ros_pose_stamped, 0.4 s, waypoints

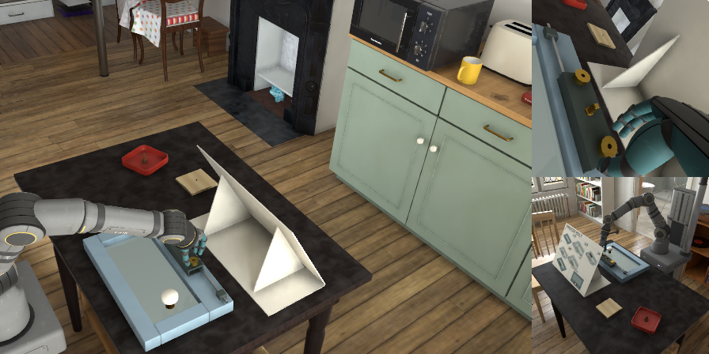R 514 -120 826, 0 -1 -100, 88 48 0, 36, tips 12 15 104, 20 64 105, 5 64 105. Base. Camera 5 -1025 1851, 50 63 -59, 81 -58 8
pose: {position: {x: 0.5142, y: -0.1202, z: 0.8264}, orientation: {x: 0.510, y: 0.860, z: -0.002, w: 0.003}}
gripper: {position: 0.0363}
thumb: {thumb_x: 0.0122, thumb_y: 0.0147, thumb_z: 0.1045}
index: {index_x: 0.0196, index_y: 0.0637, index_z: 0.1055}
middle: {middle_x: 0.0051, middle_y: 0.0635, middle_z: 0.1050}
base: {forward: 0.0000, left: 0.0000, turn_left: 0.000}

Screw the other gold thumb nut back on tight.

pose: {position: {x: 0.5143, y: -0.1212, z: 0.8262}, orientation: {x: 0.305, y: 0.952, z: 0.000, w: 0.003}}
gripper: {position: 0.0360}
thumb: {thumb_x: 0.0122, thumb_y: 0.0145, thumb_z: 0.1042}
index: {index_x: 0.0196, index_y: 0.0641, index_z: 0.1055}
middle: {middle_x: 0.0051, middle_y: 0.0633, middle_z: 0.1049}
base: {forward: -0.0001, left: -0.0007, turn_left: 0.000}
